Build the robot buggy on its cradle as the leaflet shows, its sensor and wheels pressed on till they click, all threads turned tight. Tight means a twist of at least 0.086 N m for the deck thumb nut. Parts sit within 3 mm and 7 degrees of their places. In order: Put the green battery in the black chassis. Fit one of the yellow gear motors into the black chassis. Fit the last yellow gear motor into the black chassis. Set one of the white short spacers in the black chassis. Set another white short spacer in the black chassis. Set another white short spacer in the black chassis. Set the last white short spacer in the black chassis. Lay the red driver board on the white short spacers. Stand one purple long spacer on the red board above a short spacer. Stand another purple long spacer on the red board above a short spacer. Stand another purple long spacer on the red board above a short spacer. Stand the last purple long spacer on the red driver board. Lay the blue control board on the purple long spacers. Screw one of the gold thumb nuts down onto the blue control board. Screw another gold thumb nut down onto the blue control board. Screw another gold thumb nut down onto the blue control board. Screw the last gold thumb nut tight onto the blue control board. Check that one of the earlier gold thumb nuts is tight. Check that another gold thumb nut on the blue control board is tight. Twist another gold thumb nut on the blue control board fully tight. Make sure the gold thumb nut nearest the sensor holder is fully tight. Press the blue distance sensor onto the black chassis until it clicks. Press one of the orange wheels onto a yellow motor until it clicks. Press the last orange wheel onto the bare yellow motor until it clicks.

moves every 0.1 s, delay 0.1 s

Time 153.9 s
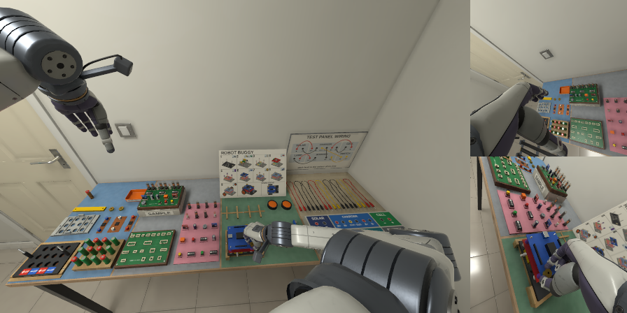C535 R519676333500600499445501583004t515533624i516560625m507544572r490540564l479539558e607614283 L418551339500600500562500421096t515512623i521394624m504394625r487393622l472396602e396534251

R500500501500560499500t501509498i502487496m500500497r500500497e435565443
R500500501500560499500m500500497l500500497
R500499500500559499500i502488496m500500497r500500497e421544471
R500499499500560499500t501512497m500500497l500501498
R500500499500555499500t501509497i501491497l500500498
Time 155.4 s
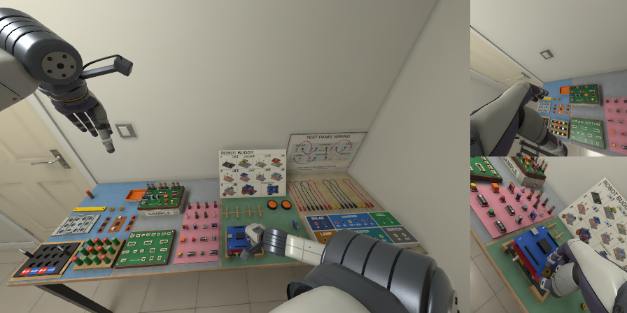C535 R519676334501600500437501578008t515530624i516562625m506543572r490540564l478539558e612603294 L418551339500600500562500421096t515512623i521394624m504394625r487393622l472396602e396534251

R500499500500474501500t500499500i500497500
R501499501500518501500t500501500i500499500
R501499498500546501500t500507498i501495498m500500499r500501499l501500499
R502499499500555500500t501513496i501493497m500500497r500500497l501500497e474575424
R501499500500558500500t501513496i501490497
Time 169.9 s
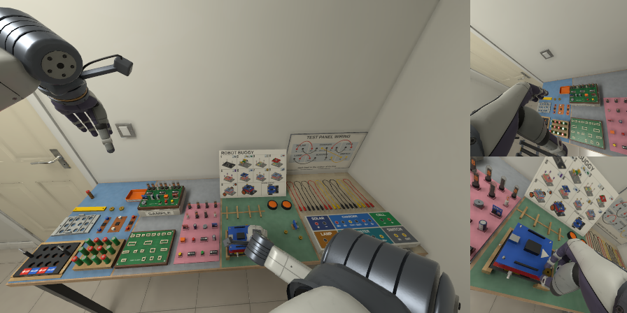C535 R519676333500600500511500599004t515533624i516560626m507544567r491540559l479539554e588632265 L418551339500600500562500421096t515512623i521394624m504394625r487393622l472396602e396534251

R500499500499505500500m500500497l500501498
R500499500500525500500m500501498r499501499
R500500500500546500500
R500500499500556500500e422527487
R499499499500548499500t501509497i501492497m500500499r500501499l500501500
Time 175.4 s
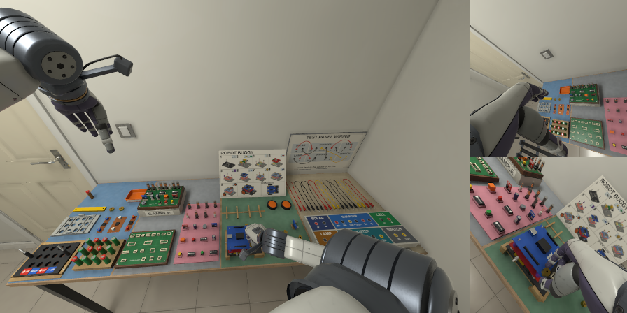C535 R519676333501600500440501580010t514529625i515563626m507544570r490540562l479540556e612603294 L418551339500600500562500421096t515512623i521394624m504394625r487393622l472396602e396534251

R500500501499467501500t500506500i501493500
R501500502500512501500t500501500i500496499
R500500500500545501500t500506498i501492497m500500499r500500499l500500499
R503500500500559500500t502514495i502490496m500500497r500500497l501500497e476580421
R503500500500560499500t503515495i502488495
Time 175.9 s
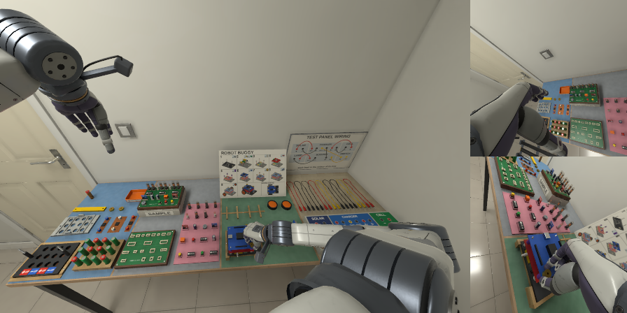C535 R519676333500600499439501579005t514532625i516559626m507544574r490540565l478539559e609611286 L418552339500600500562500421096t515512623i521394624m504394625r487393622l472396602e396534251

R501500502500561499500i502486495m500500497r500500497l501501497
R500500501500547499500t502511497m500500497r500500497l501501497
R500499500501525499500m500500497
R501499499501508499500m500500497r500500497l500500498e491506498
hold
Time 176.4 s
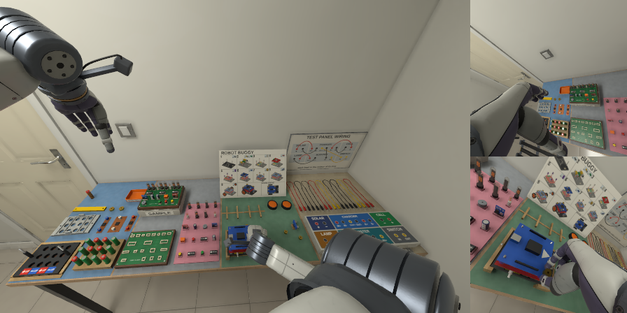C535 R519676333500600500510500599004t515533624i516560626m507544569r490540561l479540555e590631267 L418551339500600500562500421096t515512623i521394624m504394625r487393622l472396602e396534251

Rt501511496m500500497r500501497l500500498
R501499500500504500500
R501500500500523500500m500500497l500501498
R501500500500544500500
R500499499499556500500m500501497r499501499l500501499e422530485
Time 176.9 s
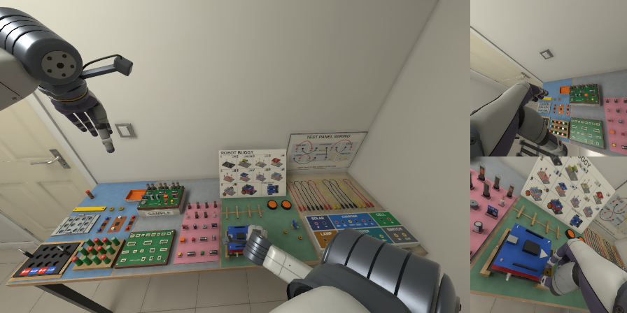C535 R519676334499600500531500595004t516533624i516559626m507544565r490541557l479540552e578637263 L418551339500600500562500421096t515512623i521394624m504394625r487393622l472396602e396534251

R499499499499552499500t500509498i502490497m500500499
R499500499500512499500t500503499i501496499r500501500
R500500499500470499500t501499500i500501500m500499502r501499501l500499500e541489505
R502500499500446500500t500496500i499503500
R502500499500440501500i499503500m500500501e582463522
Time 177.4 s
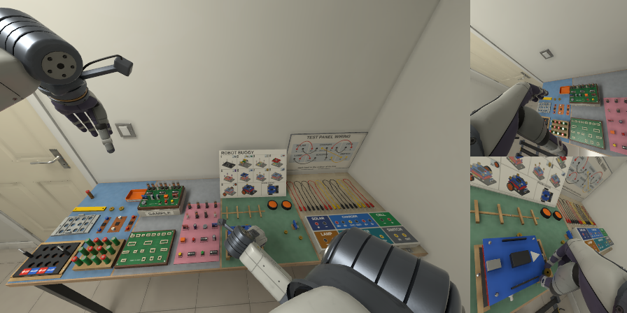C535 R520676334501600500551500586006t517532624i516561626m507544564r491541557l478540551e577638263 L418552339500600500562500421096t515512623i521394624m504394625r487393622l472396602e396534251

R500500500500439501500t499497500
R499500500499439501500t500499500i500503500l500500501e575441546
R498500500499440501500m500500501r500500501
R498500500499441501500t499505500i501494500m499499510r499500509l501499508e548423571
R498500499499441501500i500494500r499500508
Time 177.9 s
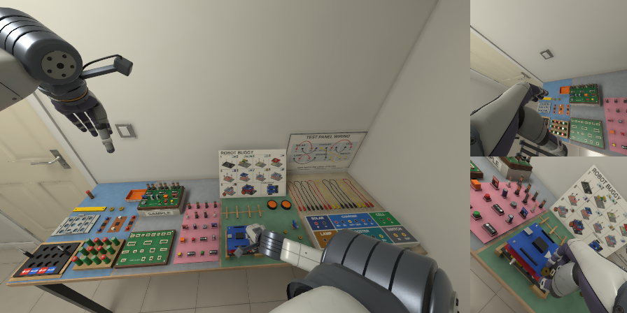C535 R519676334501600500451501587011t516529624i515564626m507544566r491540558l478540553e610608288 L418551339500600500562500421096t515512623i521394624m504394625r487393622l472396602e396534251

R500500499499447501500i500493499
R501500500499482501500t500501500
R501500501500525501500t500506498i501491497m500500499r500500499l500500499
R500500498500551501500t501512496i502488496m500500497r500500497l500500497e489570428
R502499498500558500500t503515495i502489496l501500497
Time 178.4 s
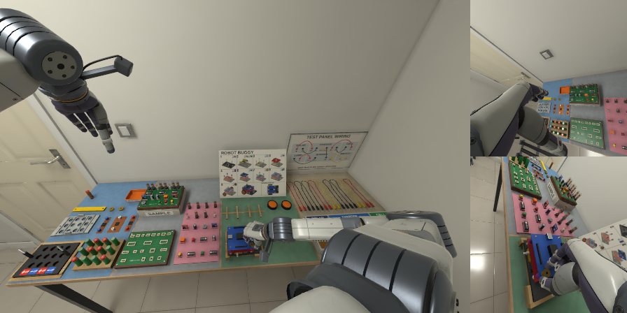C536 R519676333500600499429501571005t514531624i516558625m506543574r490541565l479539559e612605291 L418552339500600500562500421096t515512623i521394624m504394625r487393622l472396602e396534250

R501499500500560500500t503513496i502488496m500500497r500500497l501501497
R500500501500560500500t503511497m500500497r500500497
R499500500501560499500i502486495m500500497l500500498e425557456
R499499500500560499500m500500497r500500497l500500498
R499499499500559499500
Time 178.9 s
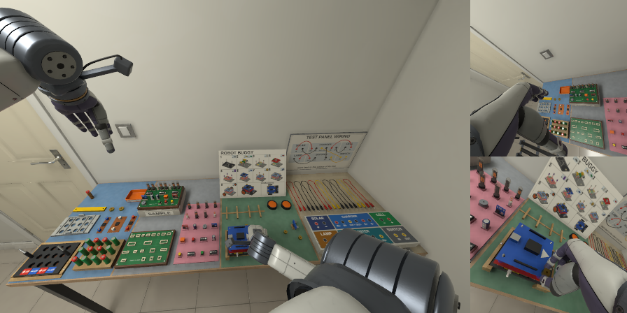C535 R520676334500600500526500596004t515533624i516559626m506544569r490540561l479539555e580636263 L418551339500600500562500421096t515512623i521394624m504394625r487393622l472396602e396534251

R499500499500556499500t502510497i502489496m500500498l500500498e422524492
R498499499500521499500t501504499i501495499m500500499r500501500l501500500
R498499500500477499500t500499500i500501500m500500501r500500501l500500501
R501500500500449500500t500497500i500502500e569478511
R502500500500442501500t499496500i499503499
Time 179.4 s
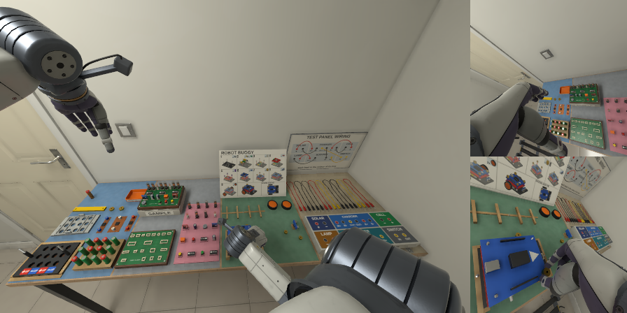C535 R520676334501600500554500584006t515532624i516561626m506544568r490541560l479540554e576638262 L418551339500600500562500421096t515512623i521394624m504394625r487393622l472396602e397534251

R501500500500440501500t499497500e581455530
R499500501500441501500
R498499501500440501500t500501500i500502500m500500501r500500501e566433557
R498499500499440501500t500504500i500498500m500500506r500500506l500499506
R499500500499442501500t500505500i500496500
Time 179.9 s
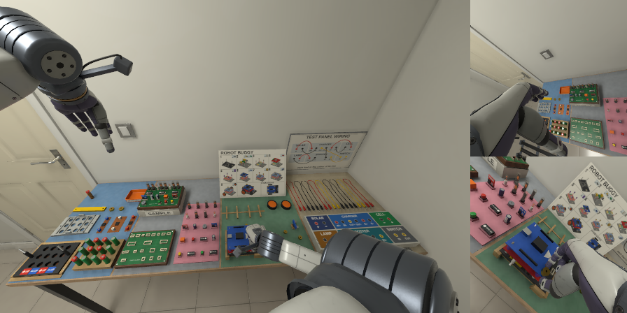C535 R519676333501600500454501589010t515529624i515564625m506544569r490540561l478539554e610610287 L418551339500600500562500421096t515512623i521394624m504394625r487393622l472396602e396534251

R499500500499444501500
R500499501500475501500t500504500i500501500
R501499503500518501500t500501500i500498500e500521476
R500500500500548501500t501506498i501493498m500500498r500500499l501501498
R502499500500558500500t502511497i502489497m500500497r500500497e472579422
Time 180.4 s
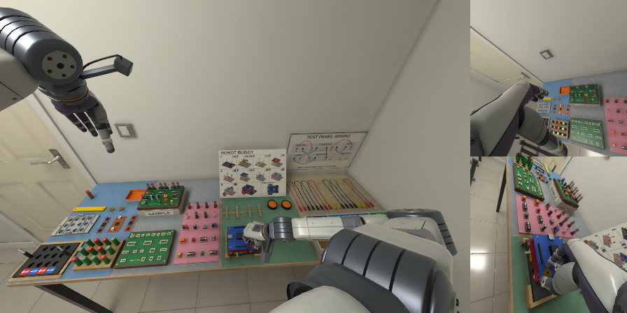C536 R519676333500600499426501567006t514532625i515561625m506544575r490540566l478539560e612603292 L418552339500600500562500421096t515512623i521394624m504394625r487393622l472396602e396534250

R502499501500561500500t503512496i502489496m500500497l501501497
R500500502501561499500t502512497i502487496m500500497r500500497e436568440
R499500502501561499500t501511497m500500497r500500497l501500498
R500499501500560499500m500500497r500500497l500500498e420547468
R500499500500561499500m500500497r500500497l500500498
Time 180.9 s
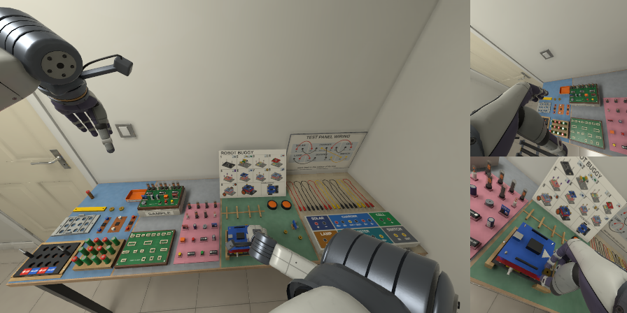C535 R519676334500600500521501598004t514533624i516560625m506544570r490540562l479540556e581636263 L418552339500600500562500421096t515512623i521394624m504394625r487393622l472396602e396534251

R500500500500560499500i502489496e418527491
R499500499500532499500t501505498i501495498r500500499
R499499499500486499500t500499500i499500500m500500502r500500501l500500501
R501499500500453500500t500497500i499502500m500500502e564481508
R502500500500443501500t500496500i500503500
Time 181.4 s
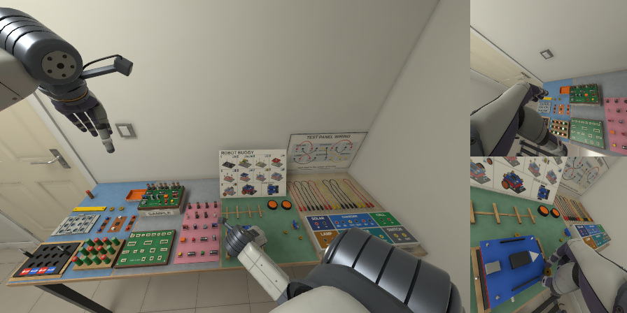C535 R520676333501600499558500582006t515532624i516562626m506544568r490540560l479540555e574639262 L418552339500600500562500421096t515512623i521394624m504394625r487393622l472396602e397534251

R501500500500440501500e582458527
R499499500500440501500
R499499500500440501500t500499500e570435554
R499500501500441501500t501501500i499500500m500499504r500500503l500499503
R499500500500441501500t501504500i500496500m500499505r500500505l500499504
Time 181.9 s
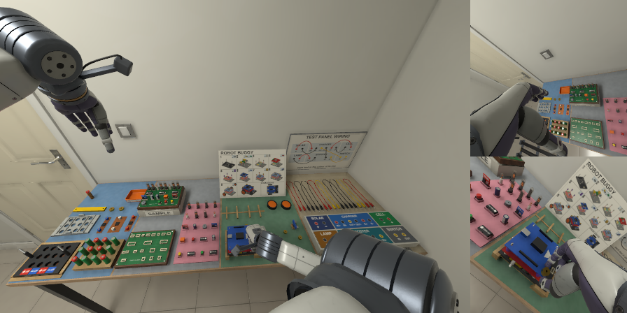C535 R519676333501600500458501591010t514529624i516564625m507544569r490540561l479540555e609611285 L418551339500600500562500421096t515512623i521394624m504394625r487393622l472396602e396534251

R498500500499442501500i500496500
R500499501499467501500t500504500i500495500
R502500503499511501500t500499500i500499500
R500500500500544501500t500504499i500495499m500500499e493560437
R502499500501557500500t501511497i501493497m500500497r500500497l501501498
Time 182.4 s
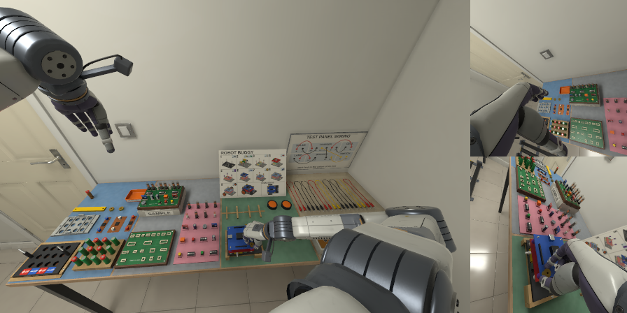C536 R519676333500600499424501565006t515530624i516560625m507543574r490540566l478539559e612602293 L418552339500600500562500421096t515512623i521394624m504394625r487393622l472396602e396534250

R502499501501560499500t502514496i502489496
R502500502500561499500t501509497m500500497r500500497l501501497e439570437
R501500502500550499500i502487496m500500497r500500497
R501500501500528499500i501488496m500500497l500500498
Ri501488496m500500497r500500497l500500498
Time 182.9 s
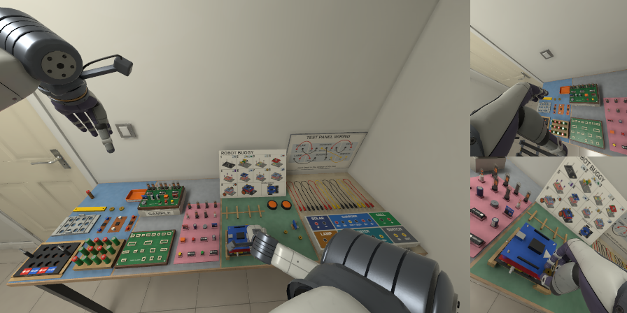C535 R519676333500600499507501600002t516535623i517559625m507543570r490540561l479540556e590631267 L418552339500600500562500421096t515512623i521394624m504394625r487393622l472396602e396534251

Rm500500497l500500498
Ri501489496m500500497r500500497l500501498
R502500500500503500500
R502500500500522499500m500500497r499501498l500501498
R502500500500544499500e441528483
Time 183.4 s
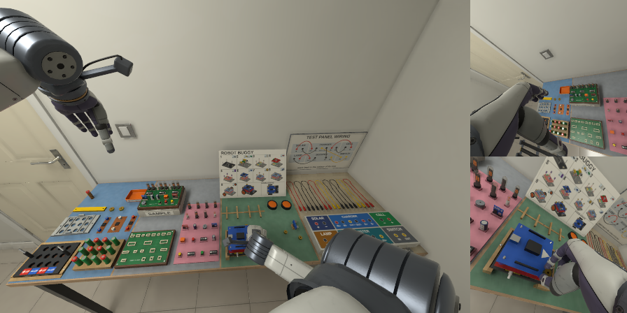C535 R519676333500600499513501599002t517534623i516559625m507543565r491540558l479541553e585634265 L418552339500600500562500421096t515512623i521394624m504394625r487393622l472396602e396534251

R502499499500556499500
R501499498500554499500t498508498i501492497m500501499r500501499
R501500498500518499500t499503499i500497499m500501500r500501500e475507498
R501500499500475500500t501499500i500501500m500500501r500500501
R503500499500448500500t501496500i500502500r500499501e573477511
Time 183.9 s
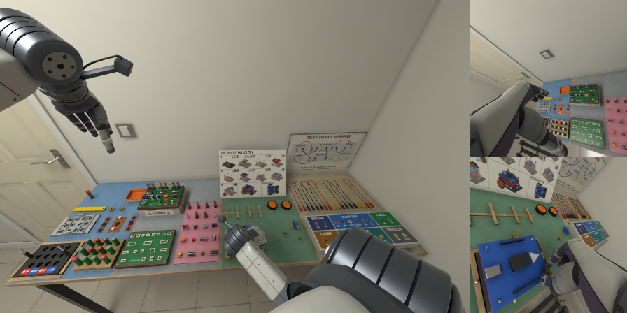C536 R520676334500600500567500574003t516535623i516561625m507544563r490542557l478541552e568641260 L418552339500600500562500421096t515512623i521394624m504394625r487393622l472396602e397534251

R502499498500442500500
R501499499500441501500e580456531
R498499500500440501500
R498499501500439501500e567433558
R498499500499440501500t498502501i500496500m499500510r500500509l501498508
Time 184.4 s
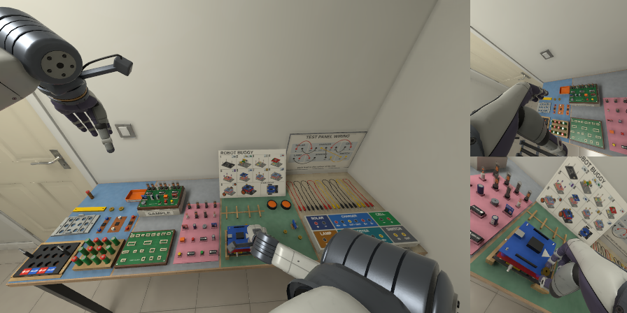C535 R519676333501600500472500596007t517531623i516563625m507544564r490541558l478541552e605618279 L418551339500600500562500421096t515512623i521394624m504394625r487393622l472396602e396534251

R499500500499440501500
R499500500499445502500t498503501i500496500
R500499501500479501500t499502499i500498499r500500501e503465535
R501500502500522501500t500507498i501494498m500500498r500500498l500500499
R500500500500549501500t501512496i502489496m500500497r500500497l500500497
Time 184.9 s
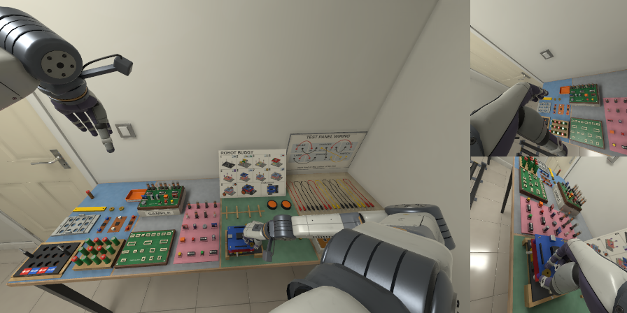C536 R519676333501600500417501556006t515531625i516560625m506544574r490540566l479539560e613597298 L418551339500600500562500421096t515512623i521394624m504394625r487393622l472396602e396534251

R502499500500556500500t502513496m500500497r500500497
R502499501500557499500t502512496i502489496m500500497r500500497l501500497e452572432
R502499501500558499500t501509497m500500497r500500497
R501500502501560499500m500500497r500500497l501501498e426555455
R501500501500560499500i501488496m500500497r500500497l500500498
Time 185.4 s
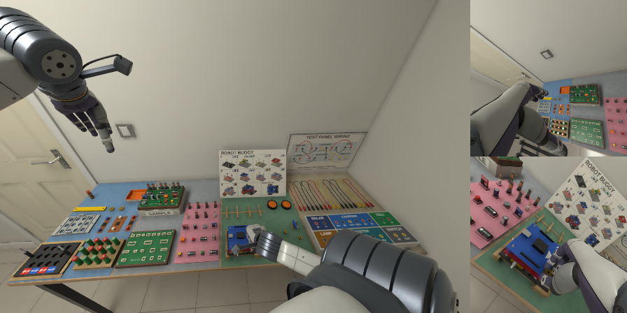C535 R519676333499600499501501600002t517535623i517560625m506544569r490540561l479539555e589632266 L418551339500600500562500421096t515512623i521394624m504394625r487393622l472396602e396534251

R501499500500559498500m500500497l500500498
R501499499500558498500r500500498l500500498e420525492
R501499498500529499500t500505499i501495499m500500499r500500499l500501500
R501499499500485499500t500499500i501500500m500500502r500500501l500500501
R502500499500452500500t501497500i500502500m500500502e565482508
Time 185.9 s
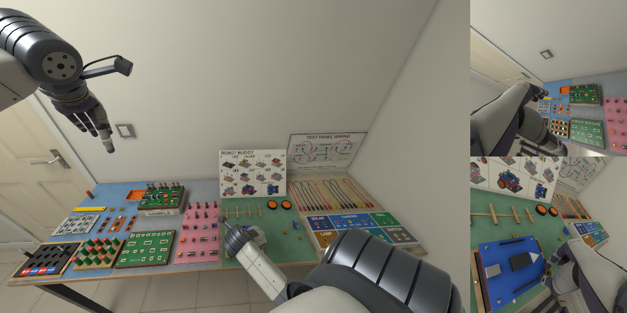C536 R520676333500600500571500570003t516534624i517560625m506544566r490540558l479540553e565641260 L418552339500600500562500421096t515512623i521394624m504394625r487393622l472396602e397534251

R502500499500441500500t500497500i500502499
R501499499500439501500t499498500e584458528
R499499500500439501500
R497500500499439501500
R497500500499439501500t498500500i499502500m500500503r500500502l500500502e558426568
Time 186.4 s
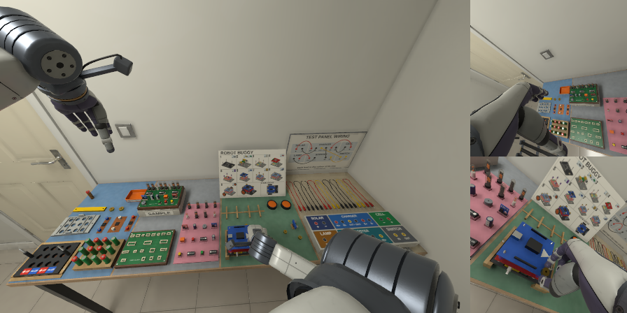C535 R519676334501600500479500598008t517531624i517562625m506544568r490540560l479540554e602620276 L418551339500600500562500421096t515512623i521394624m504394625r487393622l472396602e395534251

R498499499500439501500t498499501i499499501m500499507r500500506l500499506
R499499498500441501500i498499501
R500499500499466501500i499497500
R501499501499509501500t499500500i500495500
R500499499499542501500i501495500e493558439
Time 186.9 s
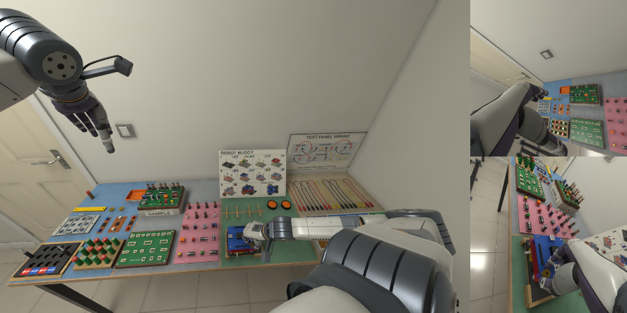C536 R519676333501600500415501553008t515529625i515561625m506543575r490540565l478539560e613596300 L418552339500600500562500421096t515512623i521394624m504394625r487393622l472396602e396534251

R502499498500555500500i500496500
R502499499501557499500t501504499i500499499
R501500500501558499500t501509498i501493497m500500498r500500499l500501499e441567438
R500501501500558499500t501513497i502487496m500500497r500500497l501500497
R500500500500559499500t501513496i502485495m500500497l501501497
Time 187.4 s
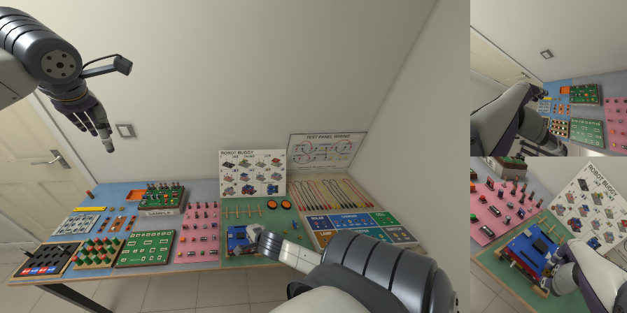C535 R519676334499600499495500600005t515532624i516560625m506543574r490540565l478539559e590631267 L418551339500600500562500421096t515512623i521394624m504394625r487393622l472396602e396534251

R500500499500556499500i502487496m500500497r500500497e422536478
R500500498500548499500m500500497r500500497l501500497
R499500499500534499500i502486495m500500497l500500498
R499500499500518499500t502511497m500500497r500500497l500500498
R500500499m500500497r500500497l500500498
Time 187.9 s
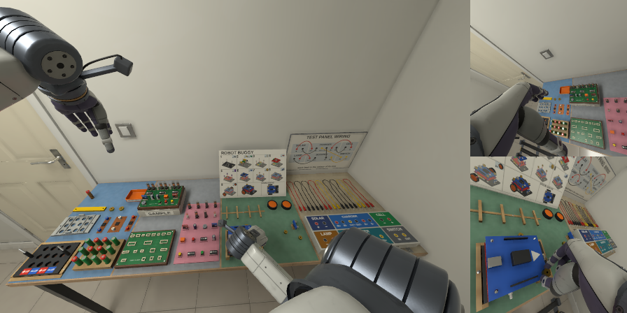C535 R519676334499600500569500572003t514533624i516559626m506544569r491540560l479539555e562642259 L418551339500600500562500421096t515512623i521394624m504394625r487393622l472396602e396534251

hold
Rm500500497r499501498l500501498
hold
R500500500500500500500m500500497
Rm500501498r500501499l500501499
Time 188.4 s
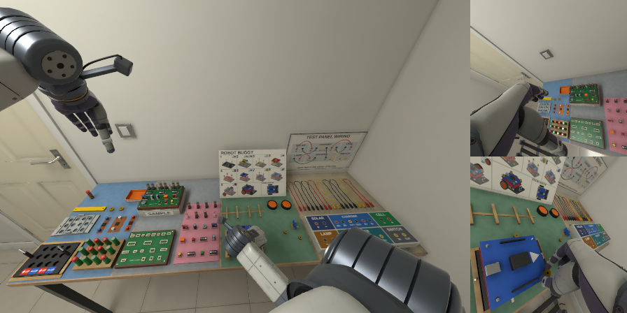C535 R519676334500600500571500570003t514533624i516559625m506544565r490541557l479541552e561642259 L418551339500600500562500421096t515512623i521394624m504394625r487393622l472396602e396534251

hold
hold
Rt502509498i502489497r500501499
Rt501504499i501496499r500501500
R500500499t500499500i500501500r500499500
Rt500497500i499502500
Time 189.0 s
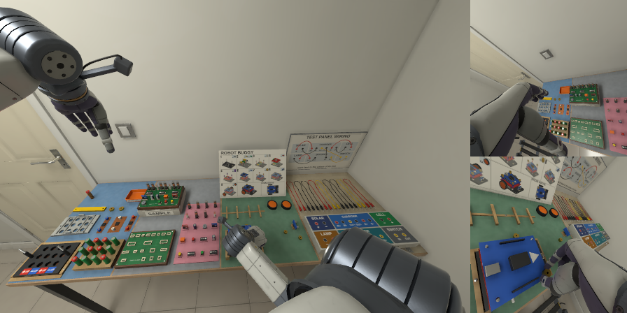C535 R519676334500600500572500570005t515533624i516560626m507545563r490542556l478541551e561642259 L418551339500600500562500421096t515512623i521394624m504394625r487393622l472396602e396534251

Rt500495500i499504499
Rt500495500i499505499m500501503r500500503l500500502
Rt500497500i499505499m500500505r500499504l500499503
Rm500499504r500499507l501497504
R500499501i500501500m500499507l501498505
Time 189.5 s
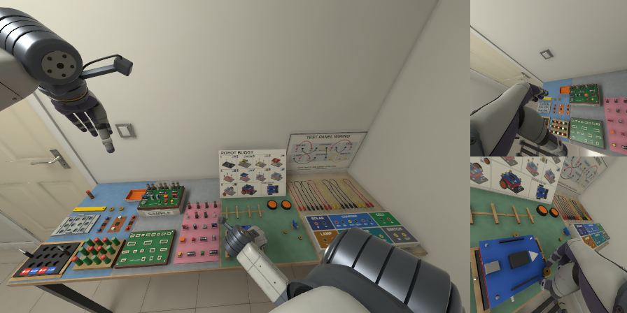C535 R519676334500600500571500570014t514527624i515567625m507545567r490540560l478541554e561642259 L418551339500600500562500421096t515512623i521394624m504394625r487393622l472396602e396534251

R501492501500497500500i500499500l500500503
R504484502499495500500t500499500i500499500m500500505r500500502l500501503
R516486508499491500500r500500502l500500502
R528494514500487500500
R539505520501484500500r500501501
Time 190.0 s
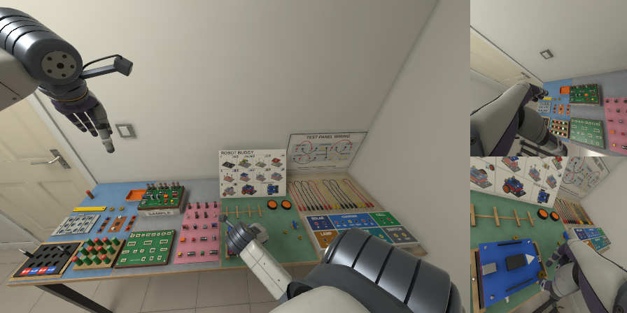C535 R523671336500600499564501576014t514527624i515567625m507544574r490540565l478539559e569640261 L418551339500600500562500421096t515512623i521394624m504394625r487393622l472396602e396534251

R544512523501483500500e554479503
R546516524500482500500
R546517524500482500500t501500500
R546517523500482501500
R546516523501482501500e545466507
